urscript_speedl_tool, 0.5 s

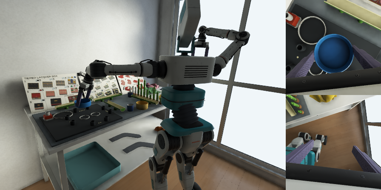R 498 60 1322, 0 100 0, 94 0 34, 128. L -452 379 1056, -34 94 5, 15 0 99, 117. Base. Camera 1285, 1 28 96, 100 -3 0

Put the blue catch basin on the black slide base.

speedl(in_tool([0.000, 0.000, 0.000, 0.00, 0.00, 0.00]), a=5) # right
rq_move(0) # right
speedl(in_tool([0.161, -0.139, 0.094, 0.09, -0.01, -0.23]), a=5) # left
rq_move(30) # left
set_base([0.000, 0.000, 0.000])
